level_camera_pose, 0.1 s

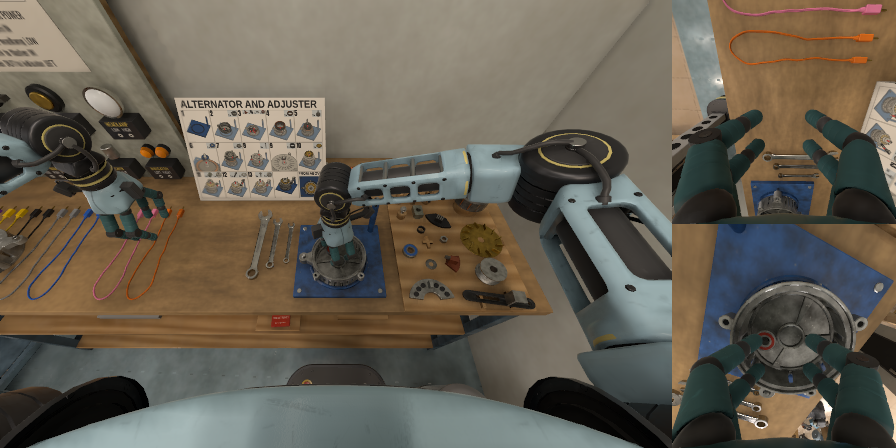R 0 519 291, 0 100 0, 40 0 -92, 44, tips 19 -30 131, 19 30 131, -19 30 131, -19 -30 131. L -414 421 299, 0 100 0, -1 0 100, 44, tips 19 30 131, 19 -30 131, -19 -30 131, -19 30 131. Base. Head 0 54. Camera 579, 0 81 58, 100 0 0
R500630323500600500540500408044t500500500i500500500m500500500r500500500 L397605325500600500499500600044t500500500i500500500m500500500r500500500 B500500500 E500500

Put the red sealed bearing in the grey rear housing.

R500630323501600500561499421044
